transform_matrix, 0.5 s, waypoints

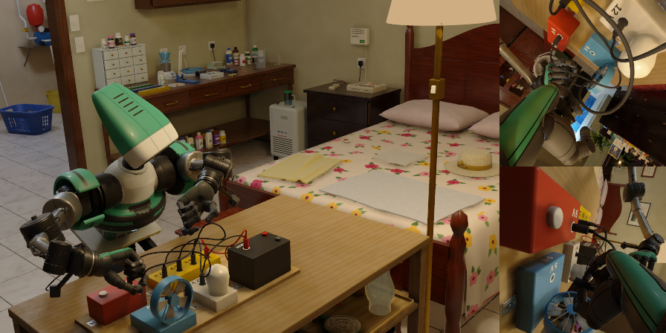R 708 -378 110, 72 42 -55, -51 86 1, 0, tips 18 37 105, 18 60 108, 7 45 62, -10 43 55, -22 42 50. L 753 -227 230, 86 -51 -7, 47 70 53, 11, tips 18 -28 106, 17 -65 108, 7 -43 74, -10 -40 66, -22 -39 60. Camera 1810 -1114 815, -67 67 -31, 72 69 -5
right matrix: -0.480 -0.506 0.716 0.708 -0.276 0.862 0.424 -0.378 -0.833 0.006 -0.554 0.110; gripper: 0.000; thumb: 0.018 0.037 0.105; index: 0.018 0.060 0.108; middle: 0.007 0.045 0.062; ring: -0.010 0.043 0.055; little: -0.022 0.042 0.050
left matrix: 0.223 0.467 0.856 0.753 0.491 0.704 -0.512 -0.227 -0.842 0.535 -0.072 0.230; gripper: 0.011; thumb: 0.018 -0.028 0.106; index: 0.017 -0.065 0.108; middle: 0.007 -0.043 0.074; ring: -0.010 -0.040 0.066; little: -0.022 -0.039 0.060

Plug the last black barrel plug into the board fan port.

right matrix: -0.427 -0.506 0.750 0.718 -0.271 0.862 0.428 -0.367 -0.863 -0.020 -0.505 0.106; thumb: 0.019 0.044 0.102; index: 0.019 0.052 0.104; ring: -0.011 0.044 0.055; little: -0.022 0.042 0.051
left index: 0.017 -0.066 0.108
